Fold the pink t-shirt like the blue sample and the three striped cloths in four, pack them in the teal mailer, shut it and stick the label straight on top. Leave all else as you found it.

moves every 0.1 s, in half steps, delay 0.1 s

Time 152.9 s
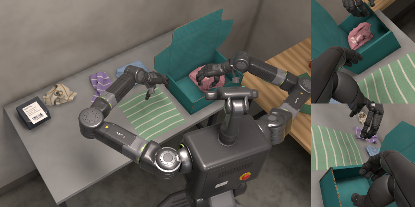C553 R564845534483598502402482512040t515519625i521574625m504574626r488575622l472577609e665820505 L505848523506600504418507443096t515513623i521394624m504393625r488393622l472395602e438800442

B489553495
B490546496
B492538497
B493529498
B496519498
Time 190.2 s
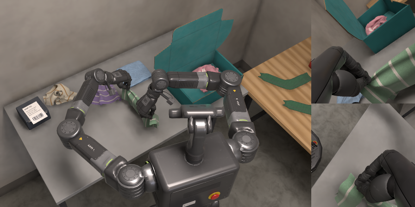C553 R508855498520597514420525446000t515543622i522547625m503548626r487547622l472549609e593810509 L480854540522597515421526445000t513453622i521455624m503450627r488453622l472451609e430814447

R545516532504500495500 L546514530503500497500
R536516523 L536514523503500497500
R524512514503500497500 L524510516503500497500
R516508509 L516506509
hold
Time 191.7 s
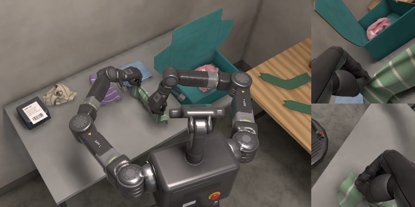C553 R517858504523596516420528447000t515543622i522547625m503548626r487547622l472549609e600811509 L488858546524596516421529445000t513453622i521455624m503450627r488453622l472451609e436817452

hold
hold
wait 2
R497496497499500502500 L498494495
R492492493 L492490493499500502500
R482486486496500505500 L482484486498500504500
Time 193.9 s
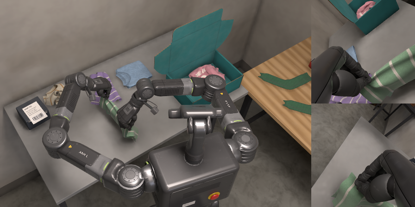C553 R475854476502600501417502444000t515543622i522547625m503548626r487547622l472549609e570815506 L446852517507600505419508442000t513453622i521455624m503450627r488453622l472451609e415807428

R446510457491500516500 L444506458494502510500
R449520460489500517500 L448516459491500511500
R478526480489500517500 L474522479491500511500
R509526504489500515500e532536502 L509522504494500510500e508494516
R544524529492500514500 L544520529494500509500
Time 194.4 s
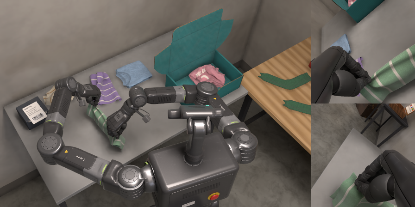C553 R468858470490599493418488444000t514543622i522547625m503548626r487547622l472549609e567823503 L438856512499600499418499443000t513453622i521455624m503450627r488453622l472451609e413807424

R563522541493500512500 L565518542494500509500
R570520546494500509500 L568518545494500509500
R564518544495500507500 L564516544495500507500
R558516539 L560518539
R554522537 L557522536499500502500e532504543
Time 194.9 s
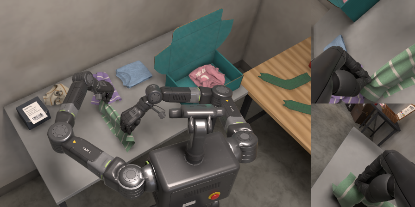C553 R483864481483598489419480445000t514543622i522547625m503548626r487547622l472549609e585831505 L454862523494600495418492443000t513453622i521455624m503450627r488453622l472451609e421808437

R551528534 L553530535
R549536533 L552534536
R546538530 L551542534
R543540528 L547544532
R541542527501500498500e535512495 L546548530503500499500
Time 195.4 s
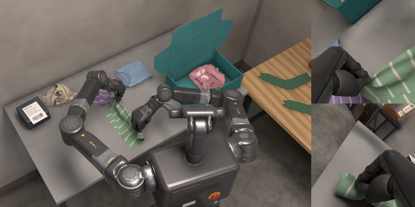C553 R494872488483598488419480445000t514543622i522547625m503548626r487547622l472549609e596836503 L465871530493600494418491443000t513453622i521455624m503450627r488453622l472451609e430812447

R539540527503500497500 L544546529503500497500
R536538523504500495500 L543546528506500496500
R535536521505500493500 L541542527507500494500
R529532518 L536534523507500494500
R526524517504500495500 L529526518505500493500e525520512
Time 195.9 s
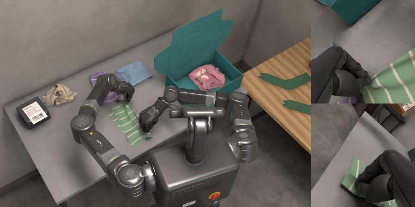C553 R502882495487599491418484445000t514543622i522547625m503548626r487547622l472549609e603837502 L476882538497600498418496443000t513453622i521455624m503450627r488453622l472451609e438820453

R517514511 L521516513504500495500e519510512
R511508505503500497500 L513510505503500497500
L507504503
L503500499
hold
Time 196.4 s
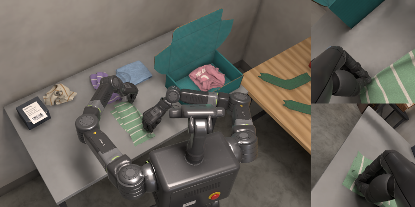C553 R505885496489599493418487445000t514543622i522547625m503548626r487547622l472549609e604838502 L479885540500600500418500443000t513453622i521455624m503450627r488453622l472451609e441821455

hold
hold
hold
hold
R499498497
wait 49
L499498497
L497498497
L494498493501498498500
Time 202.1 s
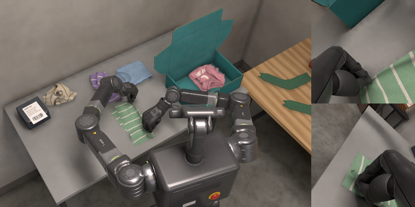C553 R505885496489599493418487445000t514543622i522547625m503548626r487547622l472549609e604838502 L479885540500600500418500443000t513453622i521455624m503450627r488453622l472451609e440821454

R501500498501498498500 L491500490501496498500
L487500488500496500500
R501500498501496498500 L484500487500496500500
R503500499503496499500 L482500486500494500500
R502500501 L484502487500494500500
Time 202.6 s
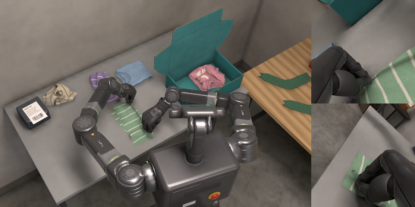C553 R505885496490599493419488443000t514543622i522547625m503548626r487547622l472549609e603837502 L476885538500600500420500440000t513453622i521455624m503450627r488453622l472451609e436821451

R500500500502498496500 L486502488
R501500498 L487502490502496501500
R501500498 L490500492
L494500493
hold
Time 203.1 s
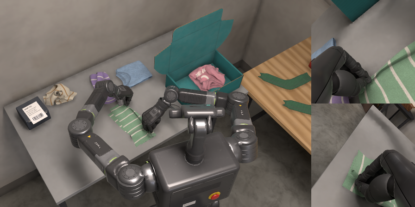C553 R505886497492599494419490442000t514543622i522547625m503548626r487547622l472549609e602837502 L472885535500600500422501437000t513453622i521455624m503450627r488453622l472451609e433821449

hold
hold
Rt506533480i497480489m502490494r500503500l499503501 Lt508467479i497518490m502513492r499497500l499498501
R501498498503500499500t503511494i499501499m500507499r499515502l497514502 Lt505489494i500498500m501498497r499491501l498489502
R501496498t501480502i501524502m501525501r497533502l498527502 L501498498t502518502i501478503m500482499r499476501l499478501
Rt501467503i501534501m502531500r499533501l500527500 Lt502530503i500475502m500479499r499475500l501475499
